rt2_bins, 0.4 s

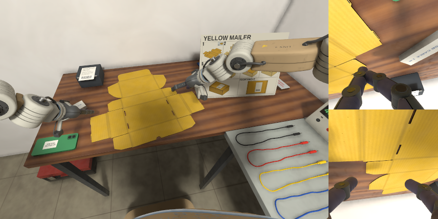R 585 -191 952, 52 36 -77, -29 93 24, 70, tips 0 -46 146, 0 40 147. L 538 247 943, 63 -10 -77, 27 96 10, 0, tips 0 -20 141, 0 -32 158. Base. Camera 97 -15 1407, 63 -12 -76, -19 -98 0

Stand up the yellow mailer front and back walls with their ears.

0 174 140 95 149 126 72 167 128 133 128 128 119 127 152 121 98 109 117 177 255 128 129 128 128 127 128 128 128 128
